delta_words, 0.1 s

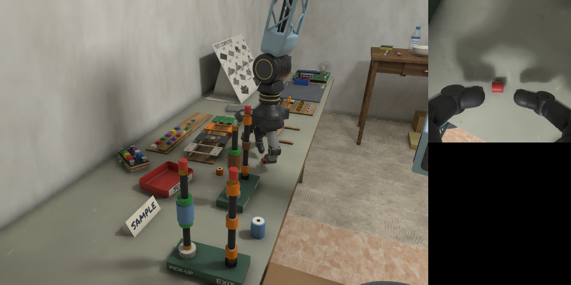R 156 474 887, -1 100 0, -21 0 98, 35, tips 0 -31 158, 30 123 159, 0 28 160, -30 125 157. Camera 499, 0 43 90, 100 0 0

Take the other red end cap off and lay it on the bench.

R up 10 tipaway 0 open 1t500500500i500503497m500500500r500500500
